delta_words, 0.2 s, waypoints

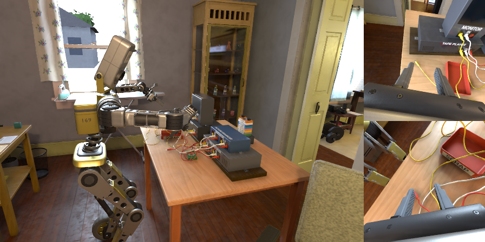R -42 510 1289, -50 82 28, 49 0 87, 45. L -145 410 1677, 76 64 6, 8 0 -100, 47. Base. Camera 1409, 1 31 95, 100 -2 0

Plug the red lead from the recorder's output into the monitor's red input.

R left 9 down 21 near 19 tipnear 1 ccw 15 tipright 1 L right 0
